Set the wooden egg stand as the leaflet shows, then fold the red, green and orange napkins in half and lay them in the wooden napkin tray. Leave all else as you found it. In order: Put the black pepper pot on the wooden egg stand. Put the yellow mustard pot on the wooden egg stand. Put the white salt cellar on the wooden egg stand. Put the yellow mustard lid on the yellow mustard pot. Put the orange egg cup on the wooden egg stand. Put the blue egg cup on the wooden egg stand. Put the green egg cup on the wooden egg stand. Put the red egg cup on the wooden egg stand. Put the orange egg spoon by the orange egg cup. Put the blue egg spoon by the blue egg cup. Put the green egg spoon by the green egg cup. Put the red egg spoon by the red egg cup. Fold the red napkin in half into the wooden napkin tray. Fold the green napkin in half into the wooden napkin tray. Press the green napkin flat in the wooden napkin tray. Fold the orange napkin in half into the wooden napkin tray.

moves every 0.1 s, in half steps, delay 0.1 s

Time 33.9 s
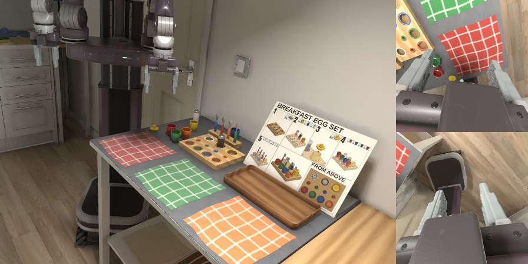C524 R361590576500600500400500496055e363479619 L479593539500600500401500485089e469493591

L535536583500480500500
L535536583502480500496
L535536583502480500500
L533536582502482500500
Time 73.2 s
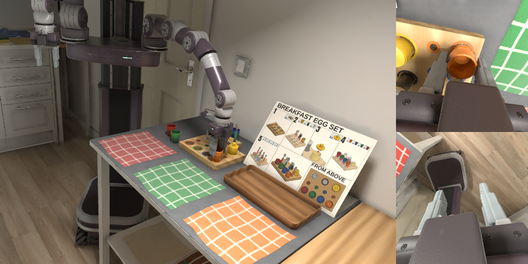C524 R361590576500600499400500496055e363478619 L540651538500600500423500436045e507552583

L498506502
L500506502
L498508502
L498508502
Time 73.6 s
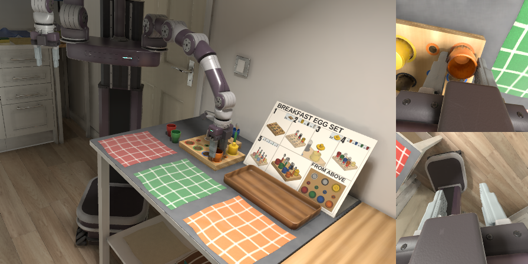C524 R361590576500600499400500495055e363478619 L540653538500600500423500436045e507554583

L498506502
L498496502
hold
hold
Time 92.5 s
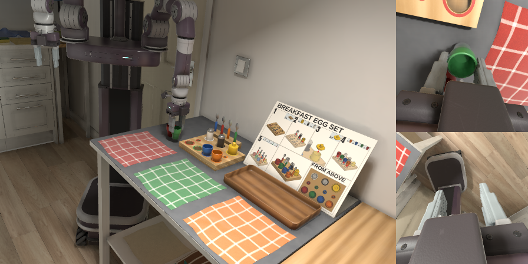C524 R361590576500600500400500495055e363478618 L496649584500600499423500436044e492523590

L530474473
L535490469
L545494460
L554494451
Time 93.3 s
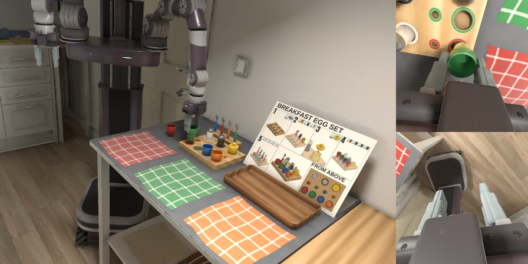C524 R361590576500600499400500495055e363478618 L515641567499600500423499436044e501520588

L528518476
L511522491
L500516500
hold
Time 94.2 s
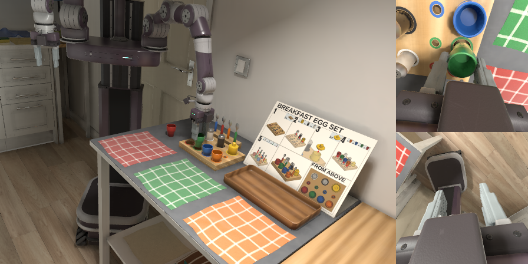C524 R361590576500600499400500495055e363478618 L521646561499600500423499436044e503527587

L498504502
L498506502
L498506502
L498506502
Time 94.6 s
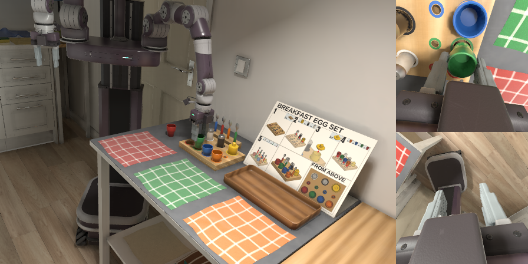C524 R361590576500600499400500495055e363478618 L521648561499600500423499436044e504529586

L500506502
L500508502
L498508502
L498506502
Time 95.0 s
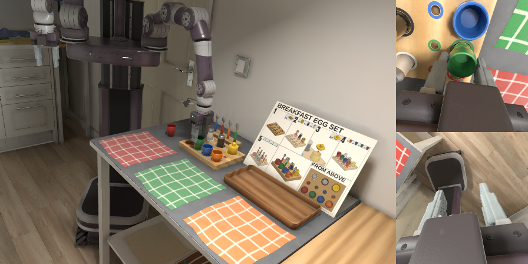C524 R361590576500600499400500495055e363478618 L521650561499600500423499436044e504530586

L498506500
L498506500
L498506502
L498508502
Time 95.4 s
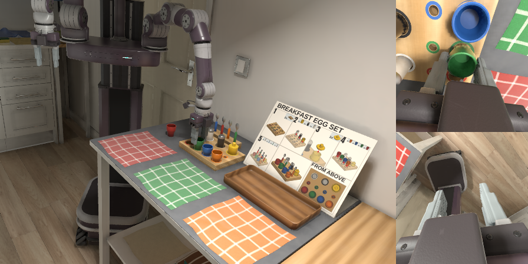C524 R361590576500600499400500495055e363478618 L521652561499600500423499436044e504532586

L498508502
L498506502
L498498502
hold
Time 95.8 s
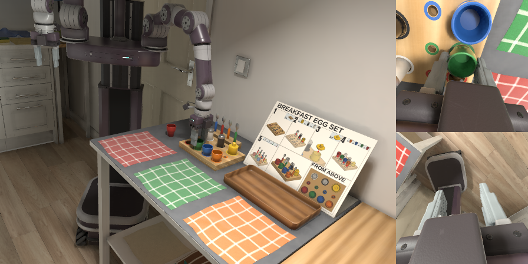C524 R361589576500600499400500495055e363478618 L521653561500600500423500436044e504534585

hold
hold
hold
hold
L498498502500500500521
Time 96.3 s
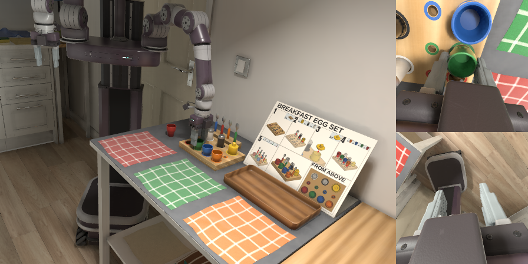C524 R361590576500600499400500495055e363478618 L521653561500600500423499436044e504533585

hold
hold
hold
L500496500
L500482500
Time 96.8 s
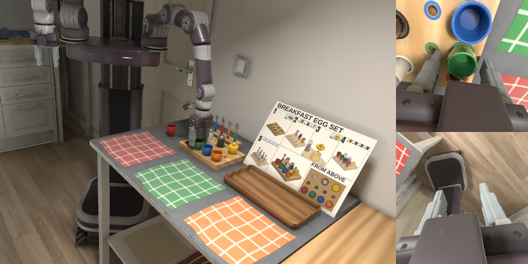C524 R361590576500600499400500495055e363478618 L521653561499600500423499436065e504534585

L498464504
L487448515
L476440530
L460456550
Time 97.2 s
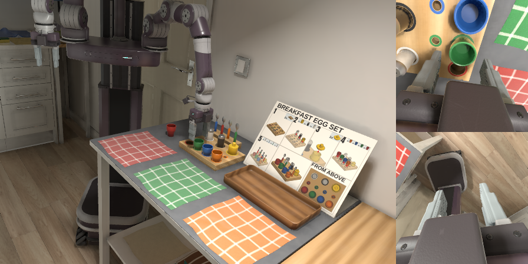C524 R361590576500600500400500495055e363478618 L520645563500600499423499436065e503527587

L445482565
L438496574
L440498575
L442498573
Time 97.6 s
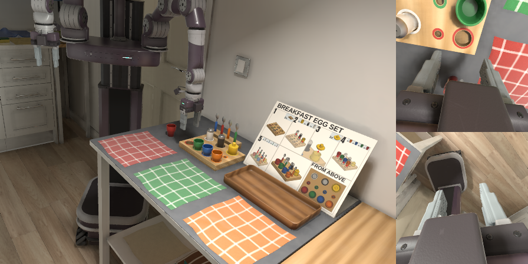C524 R361590576500600500400500495055e363478618 L508641576500600499423499436065e500518590

L446498569
L444498571
L442498573
L449506565
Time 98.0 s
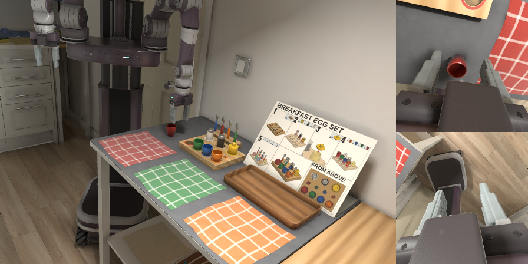C524 R361590576500600500400500495055e363478618 L497641591500600499423500436065e496515593

L460518550
L474524530
L491526513
L498518504
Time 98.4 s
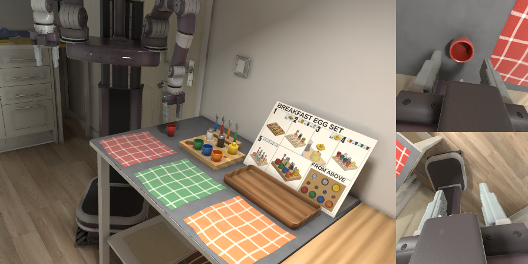C524 R361590576500600499400500495055e363478618 L489646600500600500423500436065e494519592

Le417506632
Le413498634
Le415498634
Le415498634
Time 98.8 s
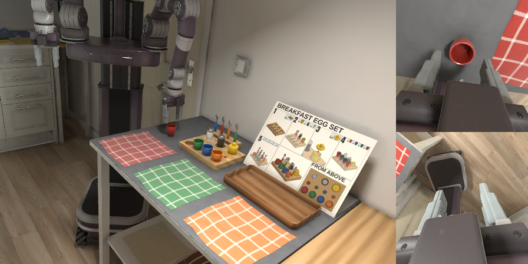C524 R361590576500600499400500495055e363478618 L489647600500600500423500436065e495522592

Le415498634
Le415498634
Le415498634
Le415498634
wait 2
L498514500
L498528500500500500496
L498534500
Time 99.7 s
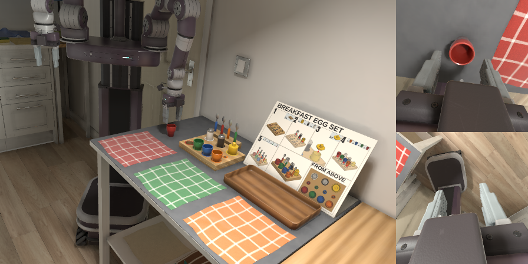C524 R361590576500600499400500495055e363478618 L489648600500600500423500436065e495523591

L500532500500500500495
L498526502
L498518504
L498510502
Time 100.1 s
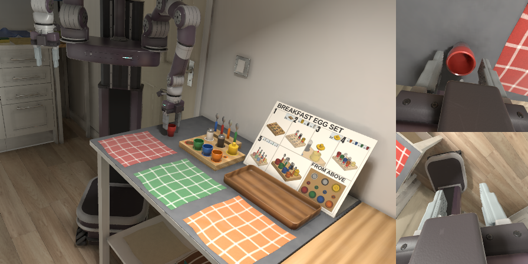C524 R361590576500600499400500495055e363478618 L489656600499600500423500436058e496530589

hold
hold
L500498502500500500460
L500498502500500500460
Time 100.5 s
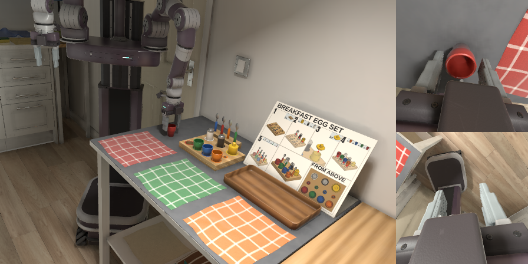C524 R361590576500600499400500495055e363478618 L489657600499600500423500436058e496532589

L500498502500500500460
L498498502500500500490
L498498502500500498490
L500498502500500498490
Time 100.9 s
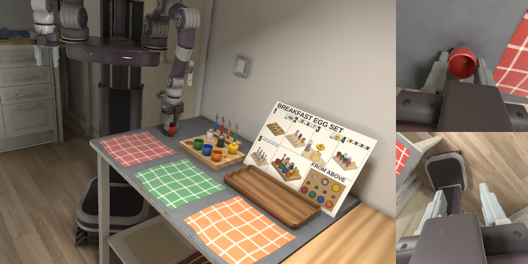C524 R361590576500600499400500495055e363478618 L489657600499600500423500436043e496532589

hold
hold
hold
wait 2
L498482502
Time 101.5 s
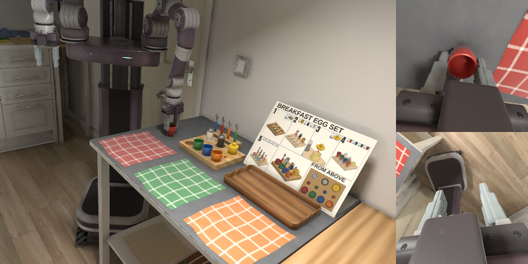C524 R361590576500600499400500495055e363478618 L489657600500600500423500436043e496532589

L500462500
L505440494
L513430485
L529446465
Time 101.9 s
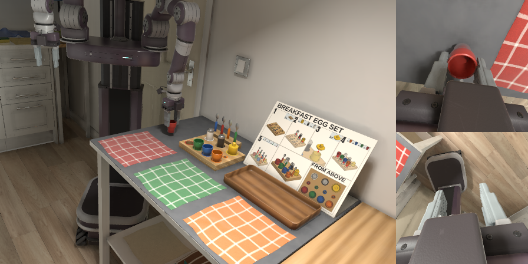C524 R361590576500600500400500495055e363478618 L490650599500600500423500436043e495524591

L546472446
L555488433
L556494431
Re500500498 L555496433e510508499
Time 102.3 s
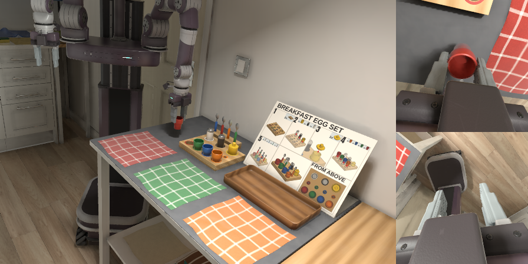C524 R361590576500600499400500495055e363478618 L498642589500600501423500436043e496516593

L553498435
L546502446
L535512459
L518520478
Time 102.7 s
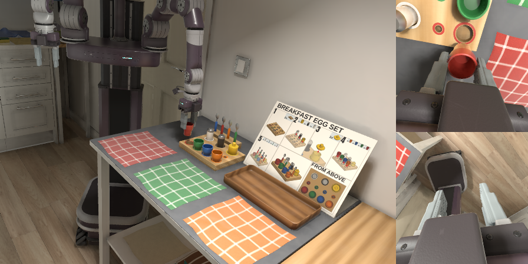C524 R361589576500600499400500495055e363478618 L509642575500600501423500436043e498519591

L506520496
L500512502
hold
hold
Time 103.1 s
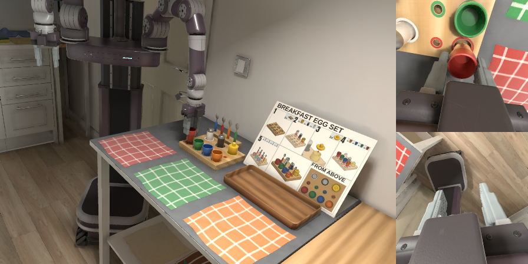C524 R361590576500600499400500495055e363478618 L512646572500600500423500436043e500523590

hold
L498498500
L498502500
L498506500
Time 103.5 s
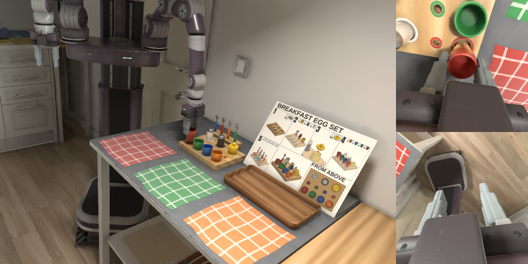C524 R361590576500600499400500495055e363478618 L512647572500600500423500436043e500524590

L498506502
L498506502
L498508502
L498508502
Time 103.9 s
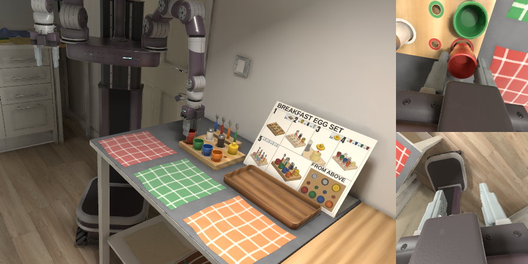C524 R361590576500600499400500495055e363478618 L512648572500600500423500436043e500525589

L498506502
L500506502
L500508502
L498508502
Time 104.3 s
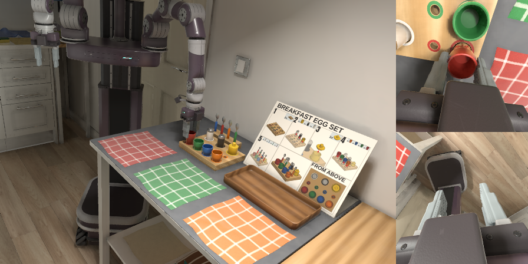C524 R361590576500600499400500495055e363478618 L512651572500600500423500436043e500527589

L498508502
L498506500
L498506500
L498508502
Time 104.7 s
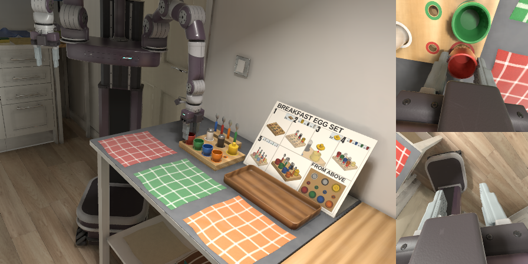C524 R361590576500600499400500495055e363478618 L512653572500600500423500436043e500529588

L498508502
L498506502
L498498502
hold
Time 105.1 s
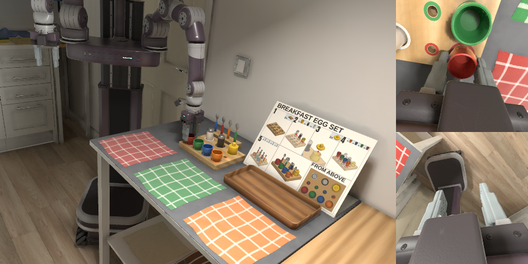C524 R361590576500600499400500495055e363478618 L512654572500600500423500436043e501530588

hold
hold
hold
hold
L498498502500500500521
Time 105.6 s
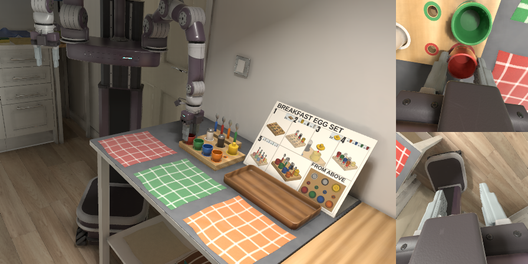C524 R361590576500600499400500495055e363478618 L512654572500600500423500436043e501530588

hold
hold
hold
L500496502
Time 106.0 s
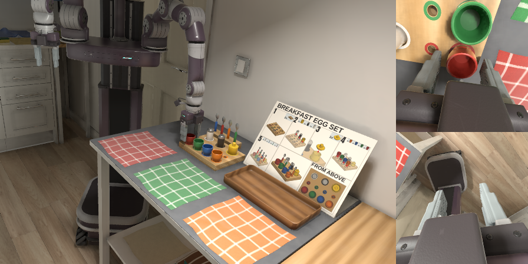C524 R361590576500600499400500495055e363478618 L512654572500600500423500436064e501530588

L500482500
L500462502
L506438505500500500497
L521422510500500500490
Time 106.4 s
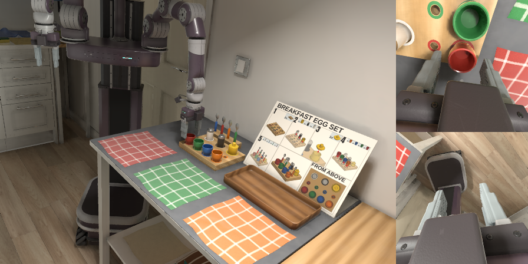C524 R361590576500600500400500495055e363478618 L512649572500600500423500436063e500527589

L542428523
L563444533500502502493
L575452538
L580456541500500500495
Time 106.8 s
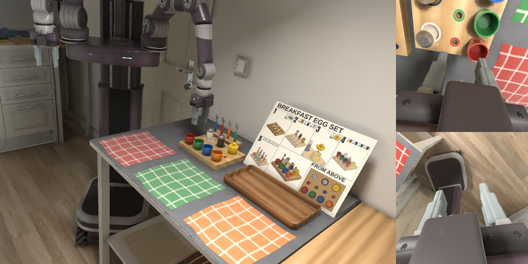C524 R361590576500600500400500495055e363478618 L522634577499600500423499437047e503515597

L584466539
L586476539502500500496
L588486541
L588494541
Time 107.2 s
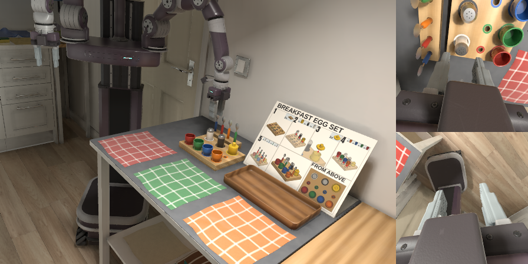C524 R361590576500600500400500496055e363478618 L540628585499600500423499436038e512511606

L581512537
L569530530
L542548521
L517558509500500496497
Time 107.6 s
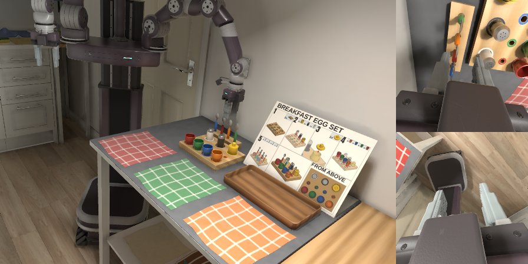C524 R361589576500600499400500495055e363478618 L556632592498600500423499436038e521518612

L500552502
L496536500
L496518502
hold
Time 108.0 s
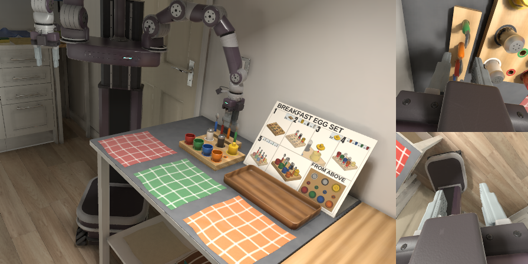C524 R361590576500600499400500495055e363478618 L557642592500600500423500437035e524527611

hold
hold
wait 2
L498508502500500500497
L498520502
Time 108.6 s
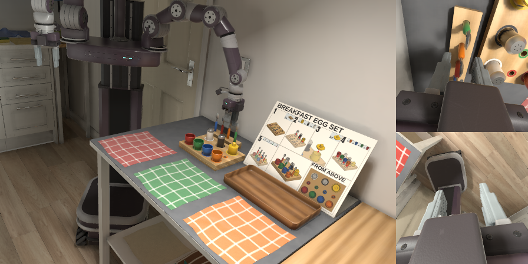C524 R361590576500600499400500495055e363478618 L557643593500600500423500437035e524528611

L498526502500500500497
L498524502500500500494
L498518502
L496514502
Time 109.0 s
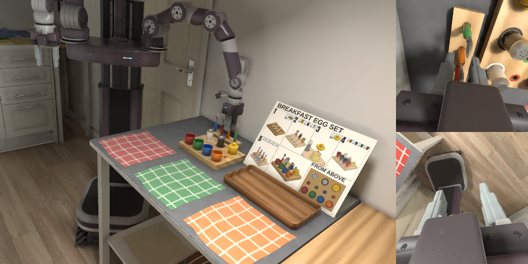C524 R361589576500600499400500495055e363478618 L557648593499600500423500437026e525532611

L498506502
hold
hold
L498498502500500500474
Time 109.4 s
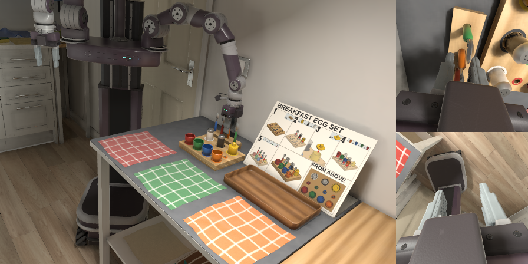C524 R361590576500600499400500496055e363478618 L557650593500600500423500437026e525534611

hold
hold
hold
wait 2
L496478500
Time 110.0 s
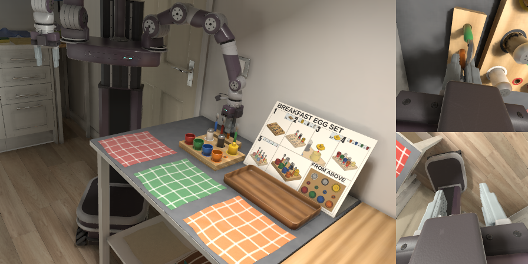C524 R361590576500600499400500495055e363478618 L558650593499600500423500437011e526534611

L498456500
L500426500
L498408498
L494408482
